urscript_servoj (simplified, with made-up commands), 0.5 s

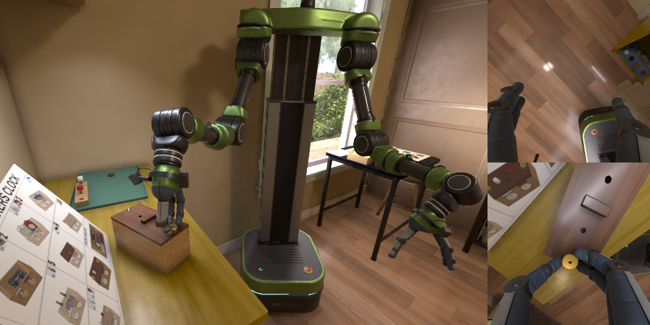R joints 20 35 75 12 -72 163, 701 -427 931, 0 0 -100, -100 5 0, 18, tips 0 -18 145, 12 17 146, -12 18 147. L joints 16 22 68 41 -100 58, 613 282 767, 22 -6 -97, -25 -97 0, 126, tips 0 75 145, 12 -74 147, -12 -74 147. Torso joints 615. Base. Camera 1159 -273 1258, -94 2 -34, 1 100 3
right: servoj([0.3528, 0.6192, 1.3037, 0.2012, -1.2512, 2.8388])
right: rq_move(218)
right: set_thumb([0.000, -0.018, 0.145])
right: set_index([0.012, 0.017, 0.146])
right: set_middle([-0.012, 0.018, 0.147])
left: servoj([0.2794, 0.3837, 1.1846, 0.7138, -1.7402, 1.0161])
left: rq_move(0)
left: set_thumb([0.000, 0.075, 0.145])
left: set_index([0.012, -0.074, 0.147])
left: set_middle([-0.012, -0.074, 0.147])
set_torso([0.615])
set_base([0.000, 0.000, 0.0000])

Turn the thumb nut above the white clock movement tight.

right: servoj([0.4272, 0.8224, 0.9638, 0.7031, -1.7029, 1.7454])
right: rq_move(208)
right: set_thumb([0.000, -0.021, 0.145])
right: set_index([0.012, 0.019, 0.146])
right: set_middle([-0.012, 0.020, 0.147])
set_base([0.000, 0.000, 0.0003])
